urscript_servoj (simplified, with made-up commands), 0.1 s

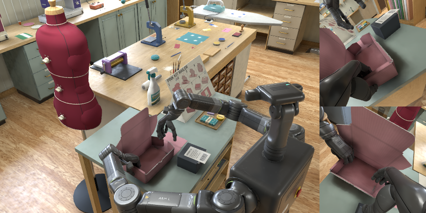R joints 78 21 -60 88 67 -92 56, 511 -24 1007, -35 18 -92, 93 16 -33, 70, tips 15 4 124, 21 89 125, 4 89 125, -13 90 122, -27 90 109. L joints 78 33 -84 59 117 -68 -66, 560 166 870, -8 -1 -100, -11 99 0, 3, tips 16 -40 122, 23 -58 124, 4 -59 123, -12 -59 120, -27 -59 109. Torso joints 295. Base. Camera -193 717 1920, 58 -57 -58, -71 -70 -2
right: servoj([1.3548, 0.3713, -1.0554, 1.5399, 1.1765, -1.6109, 0.9710])
right: rq_move(69)
right: set_thumb([0.015, 0.004, 0.124])
right: set_index([0.021, 0.089, 0.125])
right: set_middle([0.004, 0.089, 0.125])
right: set_ring([-0.013, 0.090, 0.122])
right: set_little([-0.027, 0.090, 0.109])
left: servoj([1.3688, 0.5822, -1.4722, 1.0372, 2.0361, -1.1875, -1.1434])
left: rq_move(246)
left: set_thumb([0.016, -0.040, 0.122])
left: set_index([0.023, -0.058, 0.124])
left: set_middle([0.004, -0.059, 0.123])
left: set_ring([-0.012, -0.059, 0.120])
left: set_little([-0.027, -0.059, 0.109])
set_torso([0.295])
set_base([0.000, 0.000, 0.0000])

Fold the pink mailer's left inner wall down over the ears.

right: servoj([1.4065, 0.1721, -1.2075, 1.3478, 1.0952, -1.6947, 0.9208])
right: rq_move(68)
right: set_middle([0.004, 0.090, 0.125])
right: set_little([-0.027, 0.092, 0.109])
left: servoj([1.3690, 0.5826, -1.4722, 1.0382, 2.0355, -1.1861, -1.1427])
left: rq_move(255)
left: set_thumb([0.017, -0.067, 0.108])
left: set_index([0.020, -0.042, 0.117])
left: set_middle([0.004, -0.049, 0.118])
left: set_ring([-0.012, -0.058, 0.120])
left: set_little([-0.026, -0.058, 0.109])
set_base([0.000, 0.000, -0.0001])
